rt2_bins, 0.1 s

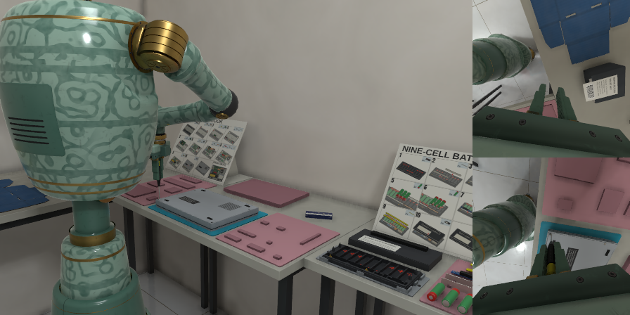R 337 17 119, 1 0 -100, 100 7 1, 14. L 264 387 199, 1 0 -100, 76 65 1, 22. Base. Camera -785 -832 506, 88 42 -22, 43 -90 1

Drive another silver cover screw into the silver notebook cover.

0 128 128 128 128 128 128 254 128 128 128 128 128 128 204 128 128 128
